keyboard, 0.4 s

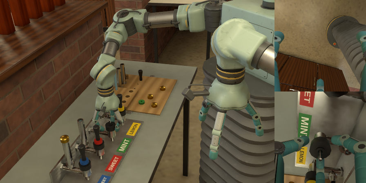R -155 761 1036, 0 100 0, -79 0 62, 50, tips 0 -33 146, 29 16 147, -29 17 146. L 179 496 621, 0 100 0, -50 0 87, 142, tips 0 82 147, 71 -41 147, -71 -41 147. Base. Camera 849, -3 51 86, 100 6 0

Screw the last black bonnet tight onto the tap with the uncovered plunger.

R> r1 q23
